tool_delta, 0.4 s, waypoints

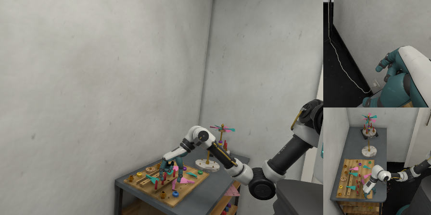R 72 388 756, -1 97 -23, -100 -1 -1, 37, tips 15 10 125, 15 80 126, 6 44 75, -10 40 66, -21 39 60. Base. Camera 545, 1 12 99, 100 -9 0

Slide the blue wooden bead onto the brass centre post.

R463484501498469533494t500504500i500497500m500500499r500500500l500500500 B500500500
